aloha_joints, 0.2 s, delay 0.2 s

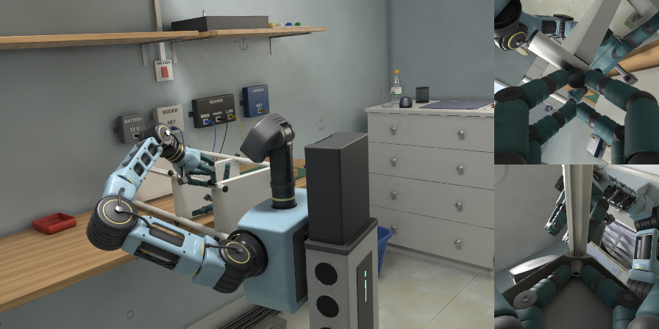R joints 17 36 -27 129 -6 47 -113, 315 -46 957, -20 67 72, 20 74 -64, 112, tips 18 -92 115, 19 92 115, -19 11 131, -19 -13 132. L joints 128 42 -82 106 -29 69 96, 311 -20 1003, -15 -74 -66, 89 19 -41, 11, tips 19 14 130, 19 -14 131, -19 -6 128, -19 5 128. Torso joints 391. Base. Camera -532 1007 1346, 55 -80 -23, -83 -55 -8
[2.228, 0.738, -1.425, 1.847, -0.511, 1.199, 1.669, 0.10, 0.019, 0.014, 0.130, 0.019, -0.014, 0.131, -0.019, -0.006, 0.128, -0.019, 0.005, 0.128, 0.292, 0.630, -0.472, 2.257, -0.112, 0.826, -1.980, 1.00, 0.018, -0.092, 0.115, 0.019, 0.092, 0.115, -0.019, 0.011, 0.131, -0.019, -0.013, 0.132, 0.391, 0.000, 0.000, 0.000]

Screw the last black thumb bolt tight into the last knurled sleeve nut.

[2.006, 0.693, -1.163, 1.848, -0.605, 1.314, 0.695, 0.00, 0.019, -0.001, 0.124, 0.019, 0.009, 0.120, -0.019, 0.007, 0.121, -0.019, -0.008, 0.121, 0.290, 0.630, -0.472, 2.258, -0.111, 0.827, -1.980, 1.00, 0.018, -0.092, 0.115, 0.019, 0.092, 0.115, -0.019, 0.000, 0.127, -0.019, -0.002, 0.128, 0.391, 0.000, 0.000, 0.000]
